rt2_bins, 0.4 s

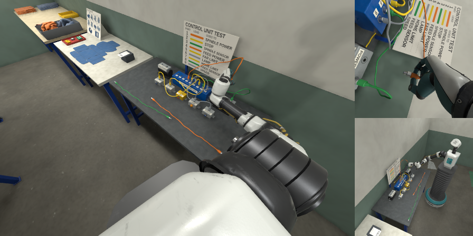R 388 -680 251, -21 -90 -39, 96 -26 8, 2, tips 18 34 106, 19 58 106, 6 45 63, -10 43 55, -22 42 51. Base. Head -33 55. Camera 51 -46 730, 48 -31 -82, -54 -84 0

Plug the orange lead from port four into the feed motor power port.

0 128 127 71 126 128 129 254 128 122 133 127 134 133 128 128 126 128 129 127 128 129 127 128 128 128 128 128
